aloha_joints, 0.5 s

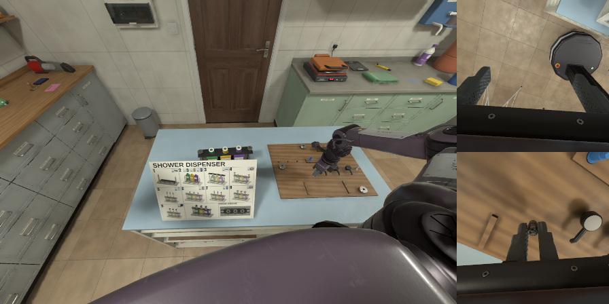R joints 80 76 -123 71 -49 11 70, 371 -581 58, 0 1 -100, 33 -95 -1, 13. L joints 16 137 -17 112 -76 43 103, 326 482 458, 0 0 -100, 0 -100 0, 110. Torso joints 909. Base. Head -17 52. Camera 126 -24 753, 59 -18 -79, -30 -95 0
[0.287, 2.388, -0.296, 1.947, -1.318, 0.749, 1.799, 1.00, 1.397, 1.326, -2.139, 1.235, -0.853, 0.188, 1.228, 0.12, 0.909, 0.000, 0.000, 0.000, -0.304, 0.906]

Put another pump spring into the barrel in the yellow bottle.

[0.286, 2.388, -0.295, 1.947, -1.318, 0.749, 1.799, 1.00, 1.494, 1.274, -2.016, 1.455, -1.054, 0.040, 1.441, 0.00, 0.909, 0.000, 0.000, 0.000, -0.301, 0.906]
